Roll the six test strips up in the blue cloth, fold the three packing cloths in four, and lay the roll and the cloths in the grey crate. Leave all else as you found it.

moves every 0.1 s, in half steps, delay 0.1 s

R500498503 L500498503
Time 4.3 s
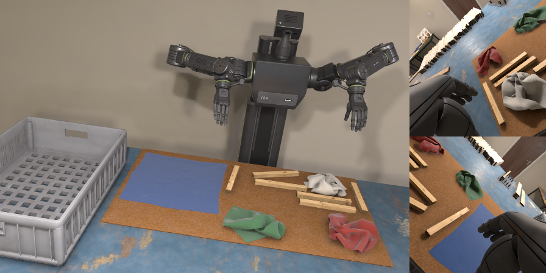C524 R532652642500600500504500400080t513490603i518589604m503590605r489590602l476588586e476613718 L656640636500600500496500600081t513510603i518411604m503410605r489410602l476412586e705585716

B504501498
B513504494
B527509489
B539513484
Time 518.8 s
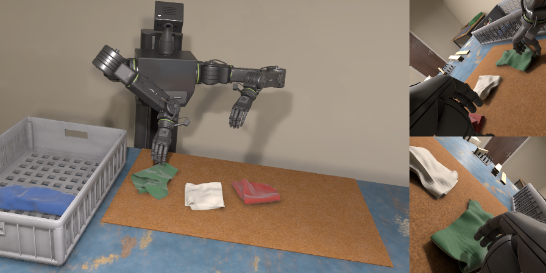C524 R478686608499599489492489401053t513506605i518572605m503571605r489571602l476574592e419601625 L544654636492598485541517590040t513487604i518434605m503435605r489434602l477432592e590628729

R499490509
R500490507e505490503
R499490504
hold
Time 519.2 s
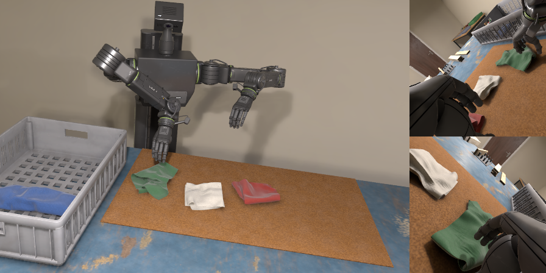C524 R478685609499599489492489401054t513506605i518573606m503572605r489573602l477574592e419600626 L544654636492598485541517590040t513487604i518434605m503435605r489434602l477432592e590628729

hold
hold
R501490498e504490505
R505478493e505478511
R515460486500498500500e504470515
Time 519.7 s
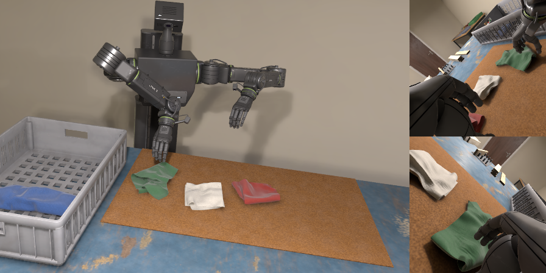C524 R478684609499599489492489401054t513506605i518573606m503572605r489573602l477574592e420599626 L544654636492599485541517590040t513487604i518434605m503435605r489434602l477432592e590627729

R525450479
R540450467500496500500
R556460459
R568476453500496500500
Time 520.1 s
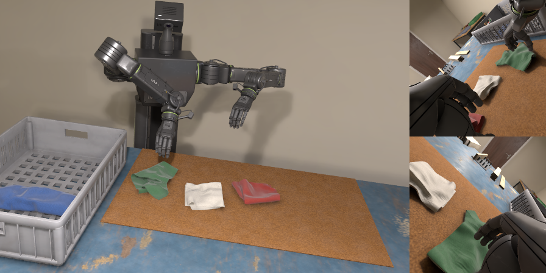C524 R483677605499599490493490401054t513506605i518573606m503572605r489573602l477574592e421594629 L544654636492598485541517590040t513487604i518434605m503435605r489434602l477432592e590627729

R576488451
R577496449501498498500e560528501
R577498449501498498500e565532502
R577498449e565536505
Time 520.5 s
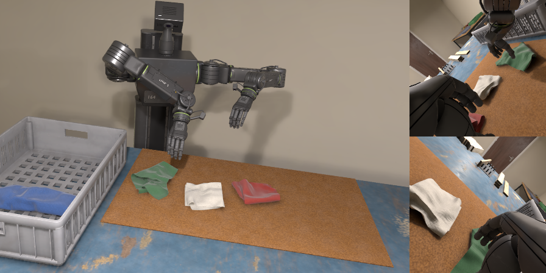C524 R495674597499600490495490401054t513506605i518573606m503572605r489573602l477574592e429598629 L544654636492599485541517590040t513487604i518434605m503435605r489434602l477432592e590627729

R579498451500496497500e562552500
R575502453e558572494
R570506454e552580495
R555516460500498500500e546582498
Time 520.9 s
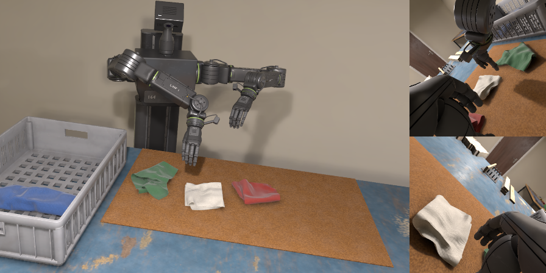C524 R509674588499600491497491400054t513506605i518573606m503572605r489573602l477574592e439605629 L544654636492598485541517590040t513487604i518434605m503435605r489434602l477432592e590627729

R542528468e540576502
R527536480501498498500e527568500
R514538488e517562497
R505532493501500498500e507550497
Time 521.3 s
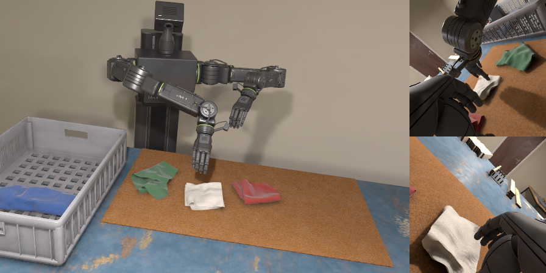C524 R518678582499600492498492400054t513506605i518573606m503572605r489573602l477574592e446618629 L544654636492598485541517590040t513487604i518434605m503435605r489434602l477432592e590627729

R500526497e504540498
R498514499
R497506500
hold
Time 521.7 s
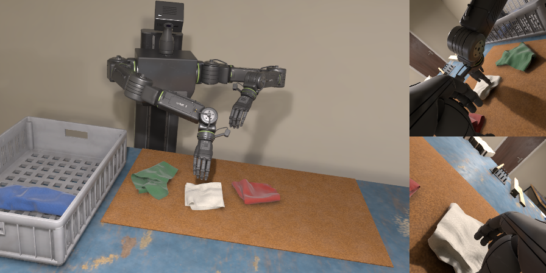C524 R519683581499600493497493400054t513506605i518573606m503572605r489573602l477574592e447625628 L544654636492598485541517590040t513487604i518434605m503435605r489434602l477432592e590627729

hold
R497510500
R497522500
R499534502e503536500
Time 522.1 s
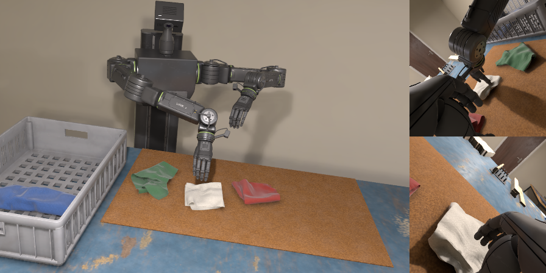C524 R519684580500600493497493400054t513506605i518573606m503572605r489573602l477574592e447625628 L544654636492598485541517590040t513487604i518434605m503435605r489434602l477432592e590627729

R498538503e502548501 Le500502497
R498542503e502558501
R496540502e500552503
R496534502e502542504
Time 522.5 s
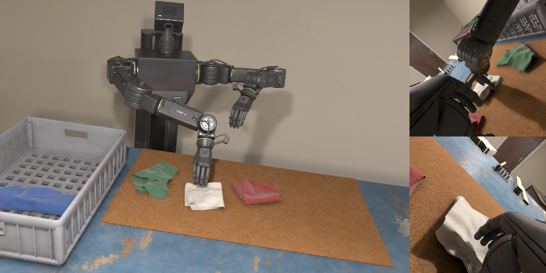C524 R519690581499600493498493400054t513506605i518573606m503572605r489573602l477574592e447632628 L544654636492598485541517590040t513487604i518434605m503435605r489434602l477432592e590628729

R497526500e504532505
R497514500
R497506500
hold
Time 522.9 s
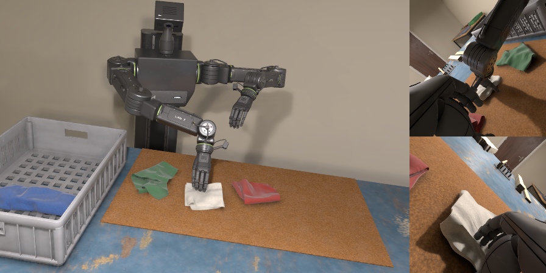C524 R519695580499600493497493400054t513506605i518573606m503572605r489573602l477574592e447638628 L544654636492598485541517590040t513487604i518434605m503435605r489434602l477432592e590627729

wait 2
R497498500498500499500t500505500i500496500m500495500r500495500l500495500
R498498499
R498498496496500499500t500505500i500496500m500495500r500495500l500495500
R498498496t500505500i500496500m500495500r500495500l500495500
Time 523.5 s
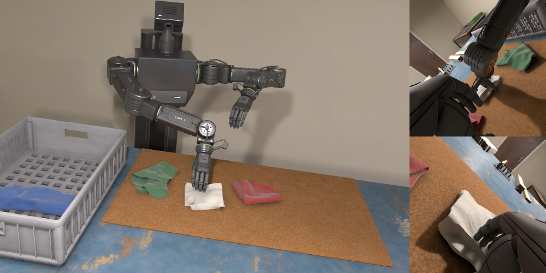C524 R519695580500600493497493400048t513509605i518570606m503569605r489569602l477570592e447638628 L544654636492598485541517590040t513487604i518434605m503435605r489434602l477432592e590627729

R498498496494500501500t500504500i500496500m500495500r500495500l500495500
R496498495t500504500i500495500m500495500r500495500l500495500
R496498495496500499500t500504500i500495500m500495500r500495500l500495500
R496498495496500499500t500504500i500494500m500494500r500495500l500495500
